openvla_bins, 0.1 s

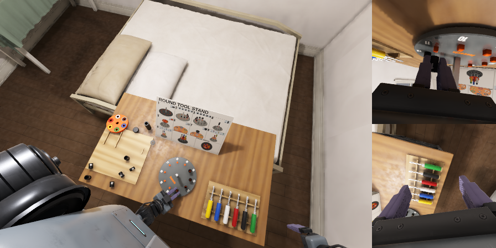R 401 429 576, 0 36 93, 12 93 -36, 94. L -56 373 881, 61 -20 77, -61 -74 29, 17. Base. Camera 1011, 0 -36 -93

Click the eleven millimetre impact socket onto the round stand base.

128 128 128 128 128 128 255 127 129 131 128 128 128 1 128 128 128
